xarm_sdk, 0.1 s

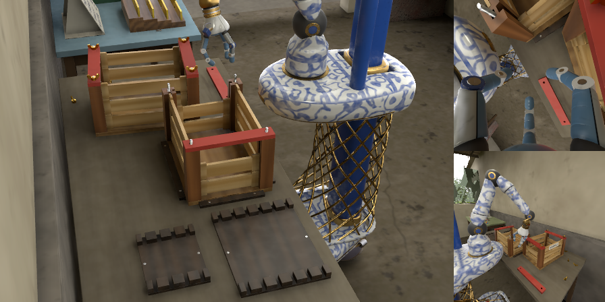R 320 -105 993, -16 31 -94, 45 -82 -35, 65, tips 0 -41 147, 35 20 146, -35 21 147. Base. Camera 805 1665 1953, -22 -77 -59, -96 27 0
arm.set_servo_cartesian([320.3, -105.4, 993.2, -159.7, -0.4, 28.6])
arm.set_gripper_position(391)
arm.move_thumb(0.0, -40.6, 146.7)
arm.move_index(34.9, 20.2, 146.5)
arm.move_middle(-35.5, 20.8, 146.6)
base.move(0.0, 0.0, 0.0)

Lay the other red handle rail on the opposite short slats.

arm.set_servo_cartesian([308.6, -163.8, 958.9, -160.8, -0.2, 19.7])
arm.set_gripper_position(393)
arm.move_thumb(0.0, -40.0, 146.7)
arm.move_index(35.1, 20.4, 146.5)
arm.move_middle(-35.8, 20.9, 146.6)
